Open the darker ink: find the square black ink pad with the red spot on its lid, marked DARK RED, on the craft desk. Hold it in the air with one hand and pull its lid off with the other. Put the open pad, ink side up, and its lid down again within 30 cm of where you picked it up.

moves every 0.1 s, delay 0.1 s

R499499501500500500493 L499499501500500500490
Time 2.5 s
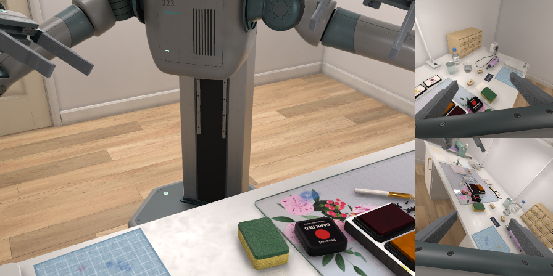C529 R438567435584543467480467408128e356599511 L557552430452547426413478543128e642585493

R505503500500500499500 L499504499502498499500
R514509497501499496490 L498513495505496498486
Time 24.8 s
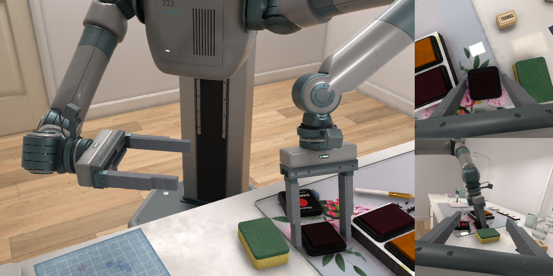C529 R487603415599500484484501401110e400634503 L549638403508594467402500478086e607526456

L499476501
L499461503
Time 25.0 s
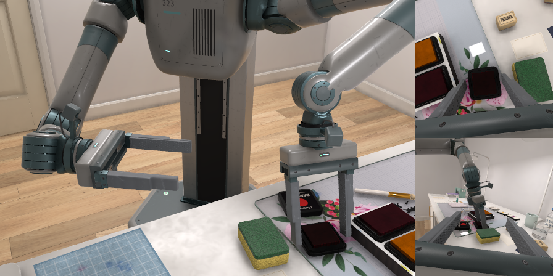C529 R487604415599500484484501401110e400634503 L549635403507594467402500478086e608524457

L499451506
L497445510e509479519
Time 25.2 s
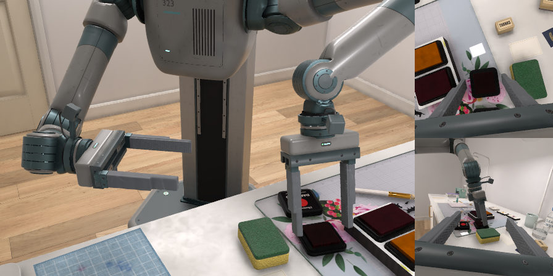C529 R487603415599500485485501401110e400634503 L549627404507594467402500478086e609521460

L497446512
L497455512
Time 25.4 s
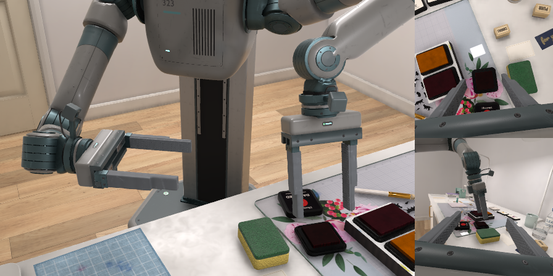C529 R487603415599500485485501401110e400634503 L548616406507594467402500478086e611517464

L498467510
L498481507
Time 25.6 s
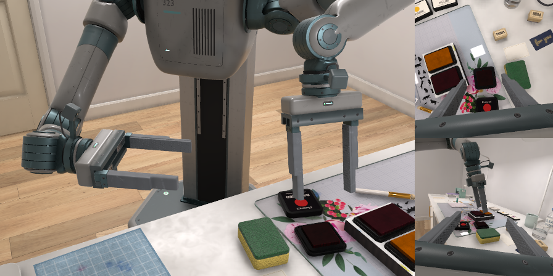C529 R487603415599500485485501401110e400634503 L548612407507594467402500478086e612515466

hold
hold
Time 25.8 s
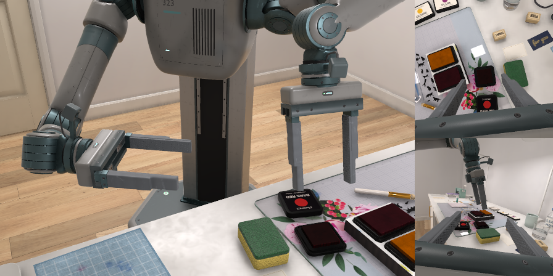C529 R487603415599500484484501401110e400634503 L548610408507594467402500478086e612514467

hold
hold
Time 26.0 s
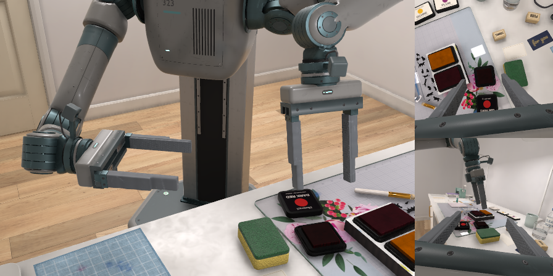C529 R487604415599500484484501401110e400634503 L548610408507594467402500478086e612514467

hold
hold
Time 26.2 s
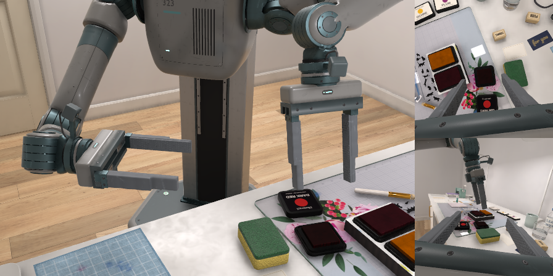C529 R488603415599500485485501401110e400634503 L548610408508594467402500478086e612514467

hold
hold
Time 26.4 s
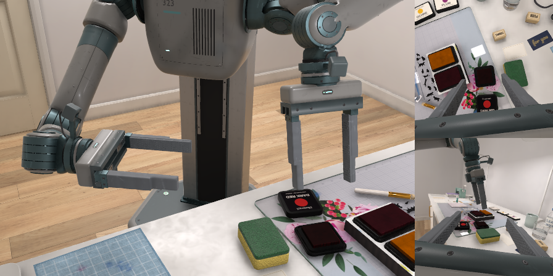C529 R487603415599500484484501401110e400634503 L548610408508594467402500478086e612514467

hold
hold
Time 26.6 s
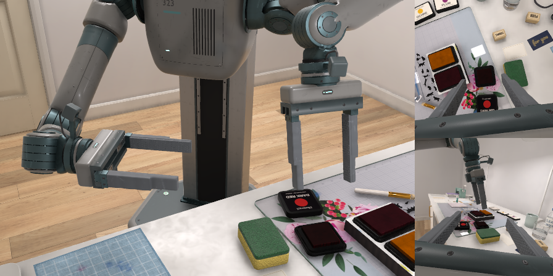C529 R487603415599500484484501401110e400634503 L548610408508594467402500478086e612514467

done
